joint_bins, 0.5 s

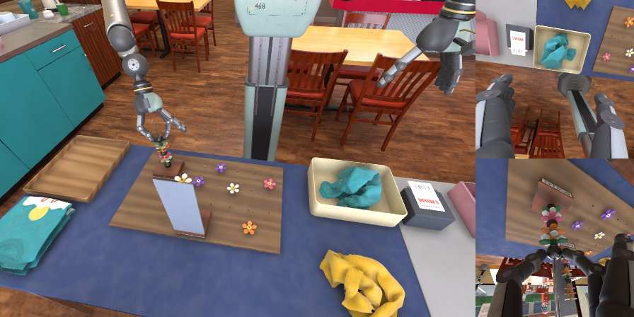R joints 87 87 -114 118 -37 -10 -4, 472 -379 201, 42 24 -87, -45 89 3, 24, tips 0 -22 145, 23 94 136, 0 19 147, -23 90 139. L joints -24 137 23 115 -62 34 -127, 468 354 439, 0 0 -100, 0 -100 0, 126, tips 0 76 145, 23 -74 147, 0 -74 147, -23 -74 147. Torso joints 887. Base. Camera 1045 -38 718, -69 -7 -72, -10 99 0

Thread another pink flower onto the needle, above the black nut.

132 145 135 143 115 128 130 88 128 121 128 128 134 123 128 136 128 128 132 125 129 128 128 129 128 128 128 255 128 128 128 128 128 128 128 128 128 128 128 128 128 128 128 128
